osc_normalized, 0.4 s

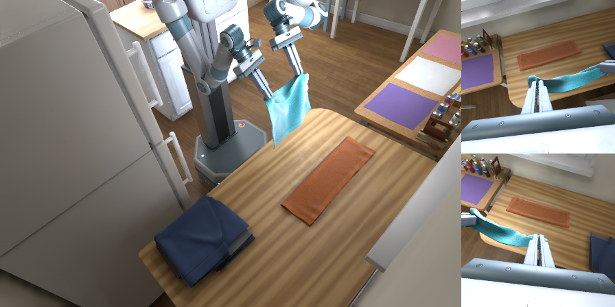R 546 -170 1120, 58 9 -81, 15 -99 0, 5. L 546 19 1121, 57 -9 -82, -15 -99 1, 5. Base. Camera 1173 -855 1882, -53 38 -76, 69 71 -12

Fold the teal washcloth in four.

[0.000, 0.000, 0.000, 0.000, 0.000, 0.000, 0.90, 0.000, 0.000, 0.000, 0.000, 0.000, 0.000, 0.89, 0.000, 0.000, 0.000]
